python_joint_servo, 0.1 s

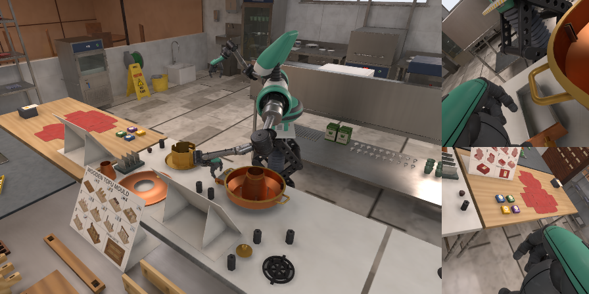R joints 87 57 -40 119 79 -106 42, 421 -206 446, 1 0 -100, 98 18 1, 28, tips 15 17 124, 15 77 125, 7 43 74, -10 40 66, -21 39 60. L joints 19 72 -30 80 119 -99 -118, 313 403 61, -11 -20 -97, 41 88 -23, 30, tips 15 -16 124, 15 -78 125, 6 -43 75, -10 -40 66, -22 -39 59. Torso joints 315. Base. Camera 84 1751 981, 13 -87 -48, -99 -15 0
right.servo_j([1.513, 0.991, -0.690, 2.073, 1.383, -1.843, 0.736])
right.gripper.move(0.028)
right.move_thumb(0.015, 0.017, 0.124)
right.move_index(0.015, 0.077, 0.125)
right.move_middle(0.007, 0.043, 0.074)
right.move_ring(-0.010, 0.040, 0.066)
right.move_little(-0.021, 0.039, 0.060)
left.servo_j([0.328, 1.265, -0.526, 1.400, 2.080, -1.728, -2.063])
left.gripper.move(0.030)
left.move_thumb(0.015, -0.016, 0.124)
left.move_index(0.015, -0.078, 0.125)
left.move_middle(0.006, -0.043, 0.075)
left.move_ring(-0.010, -0.040, 0.066)
left.move_little(-0.022, -0.039, 0.059)
torso.move(0.315)
base.move(0.000, 0.000, 0.000)

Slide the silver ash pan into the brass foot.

right.gripper.move(0.029)
right.move_index(0.015, 0.076, 0.125)
right.move_ring(-0.010, 0.040, 0.065)
right.move_little(-0.021, 0.039, 0.059)
left.servo_j([0.357, 1.251, -0.534, 1.373, 2.063, -1.766, -2.045])
left.move_thumb(0.015, -0.015, 0.124)
left.move_middle(0.006, -0.043, 0.074)
left.move_ring(-0.010, -0.040, 0.065)
left.move_little(-0.021, -0.039, 0.059)
base.move(0.000, 0.000, -0.001)
